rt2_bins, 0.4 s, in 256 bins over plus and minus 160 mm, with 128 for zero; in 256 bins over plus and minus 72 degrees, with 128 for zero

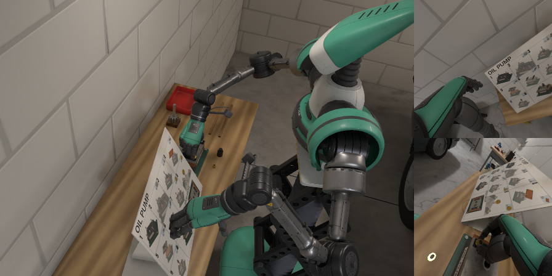R 426 -36 88, 0 0 -100, 24 97 0, 0, tips 14 35 124, 18 57 124, 6 43 66, -9 41 59, -21 40 54. L 373 465 342, 0 0 -100, -100 0 0, 96, tips 15 12 123, 21 -106 124, 4 -106 125, -13 -107 122, -28 -104 102. Base. Camera 390 1023 1132, 0 -74 -67, -99 -9 11

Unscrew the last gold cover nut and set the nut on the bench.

0 127 129 128 128 128 176 255 126 116 133 127 138 132 128 128 128 128 128 128 128 128 128 128 128 128 128 128 128 0 128 128 128 128 128 128 128 128 128 128 128 128 128 128 128 128 128 128
